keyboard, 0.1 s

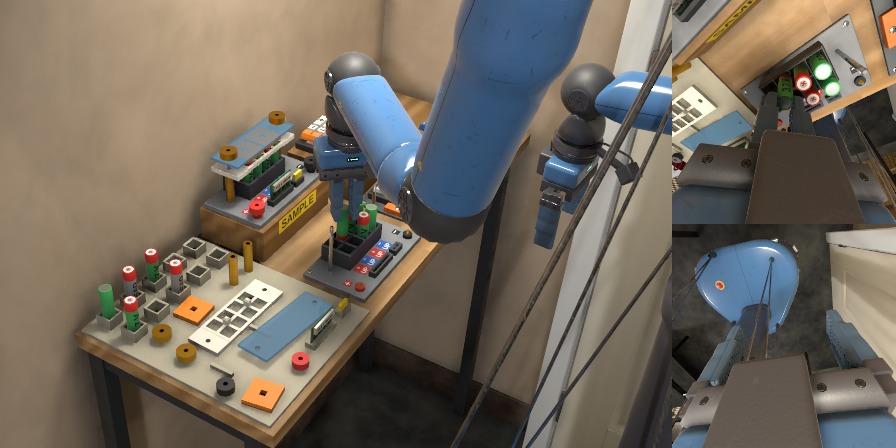R 363 777 1067, 0 100 0, 58 0 82, 94. L 38 781 1090, -1 100 0, 97 1 24, 17. Base. Camera 876, 2 60 80, 100 -3 0

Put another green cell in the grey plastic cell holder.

L> f5 x4
